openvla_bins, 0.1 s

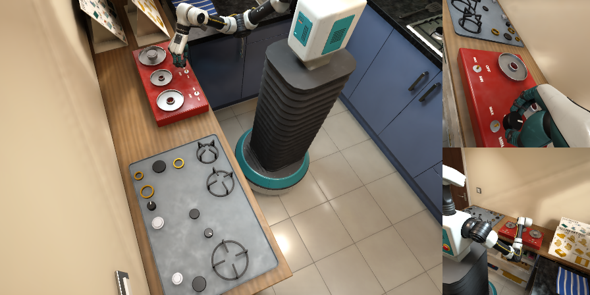R -190 -420 1307, 1 49 87, -47 77 -42, 27, tips 15 27 124, 23 68 125, 7 69 125, -10 43 56, -22 42 51. Base. Camera 1975, 0 -49 -87

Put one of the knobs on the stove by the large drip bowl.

123 113 135 128 121 115 29 128 128 128 128 128 128 128 128 128 128 128 128 128 128 128 128 128 128
